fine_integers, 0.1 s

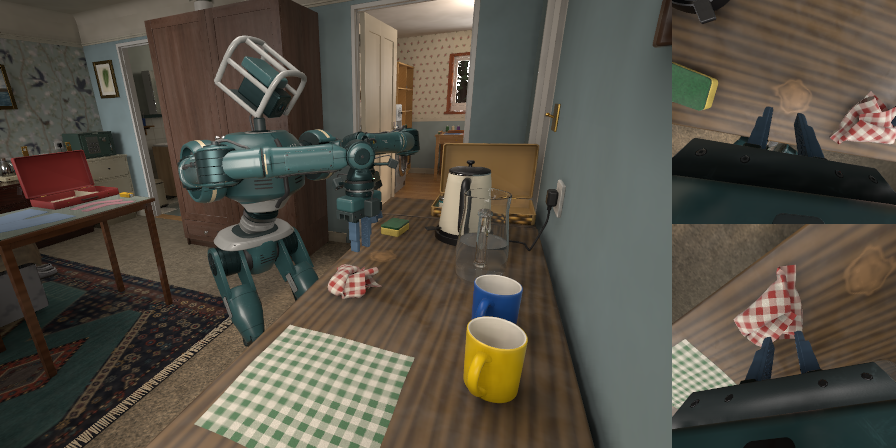R 526 -37 102, 1 0 -100, -14 99 0, 30. L 422 125 110, 25 12 -96, 41 -91 0, 31. Base. Camera 1073 -568 413, -73 61 -32, 65 76 -4
52594,-3723,10234,-2126,31249,34,2971,42237,12533,10988,-29835,-6470,-4218,3123,0,0,0

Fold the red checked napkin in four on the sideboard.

52523,-3509,9734,333,31318,22,2971,42254,12514,10970,-29836,-6470,-4217,3123,7,16,-3
